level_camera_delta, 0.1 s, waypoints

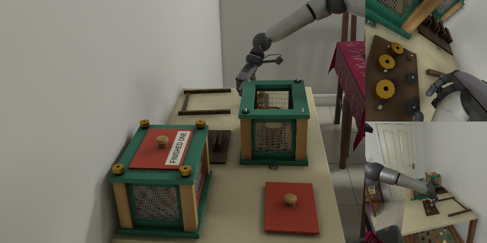R 187 626 1456, 0 100 0, -77 0 -64, 18, tips 14 18 90, 14 61 91, 6 36 62, -9 34 55. Base. Camera 661, -4 44 90, 100 9 0

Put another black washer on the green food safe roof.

R500510500500500500499t500501500i499500500m500500500r500500499 B501500500
